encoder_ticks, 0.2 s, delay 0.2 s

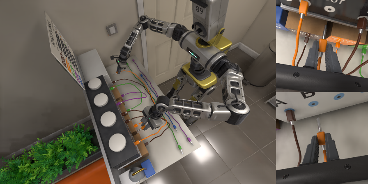R joints 100 63 -114 96 -109 51 -135, 553 -358 959, 50 -3 -86, -6 -100 1, 15. L joints 112 42 -108 87 84 -65 47, 603 223 1097, 52 -1 -85, -2 -100 0, 15. Torso joints 445. Base. Camera 660 432 1821, -16 -50 -85, -88 47 -12
3184,2763,750,3137,809,2629,514,15,3322,2523,819,3042,3004,1309,2584,15,445,0,0,2048

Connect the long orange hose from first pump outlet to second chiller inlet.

3162,2699,725,3038,847,2567,468,0,3294,2479,824,2956,3011,1328,2540,0,443,0,0,2048
